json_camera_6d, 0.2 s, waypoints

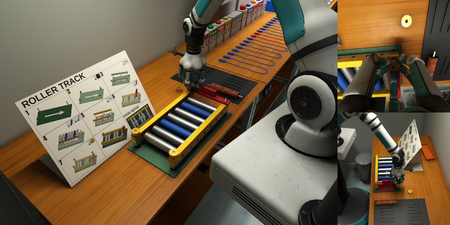R 99 -122 1064, 1 78 63, 99 6 -10, 23, tips 0 -20 147, 19 -6 147, 12 15 146, -11 16 146, -19 -6 147. Base. Camera 662, -1 -78 -63
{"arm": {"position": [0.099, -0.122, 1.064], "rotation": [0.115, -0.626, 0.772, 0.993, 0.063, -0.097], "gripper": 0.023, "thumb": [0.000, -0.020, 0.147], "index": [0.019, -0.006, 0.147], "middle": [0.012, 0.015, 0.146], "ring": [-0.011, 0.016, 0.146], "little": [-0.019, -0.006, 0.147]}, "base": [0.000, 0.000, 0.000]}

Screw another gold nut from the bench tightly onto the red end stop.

{"arm": {"position": [0.099, -0.121, 1.063], "rotation": [0.553, -0.528, 0.644, 0.833, 0.338, -0.438], "gripper": 0.008, "thumb": [0.000, -0.016, 0.145], "index": [0.013, -0.005, 0.144], "middle": [0.008, 0.011, 0.143], "ring": [-0.008, 0.011, 0.143], "little": [-0.013, -0.006, 0.144]}, "base": [0.000, 0.001, 0.001]}
